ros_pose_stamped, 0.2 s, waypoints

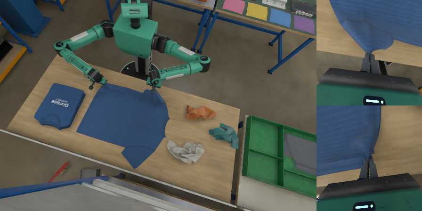R 504 -149 875, -19 0 -98, 0 -100 0, 3. L 437 284 954, -13 0 -99, 1 -100 0, 4. Base. Camera 1056 410 2123, -38 -4 -93, -28 96 8
right_pose: {position: {x: 0.5043, y: -0.1491, z: 0.8747}, orientation: {x: -0.995, y: 0.000, z: 0.096, w: 0.001}}
right_gripper: {position: 0.0035}
left_pose: {position: {x: 0.4373, y: 0.2841, z: 0.9541}, orientation: {x: 0.998, y: 0.003, z: -0.065, w: 0.002}}
left_gripper: {position: 0.0037}
base: {forward: 0.0000, left: 0.0000, turn_left: 0.000}

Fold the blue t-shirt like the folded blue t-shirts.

right_pose: {position: {x: 0.5177, y: -0.1483, z: 0.8817}, orientation: {x: -0.994, y: 0.000, z: 0.109, w: 0.001}}
right_gripper: {position: 0.0009}
left_pose: {position: {x: 0.4669, y: 0.2837, z: 0.9690}, orientation: {x: 0.997, y: 0.003, z: -0.071, w: 0.001}}
left_gripper: {position: 0.0002}
base: {forward: 0.0001, left: -0.0002, turn_left: 0.000}
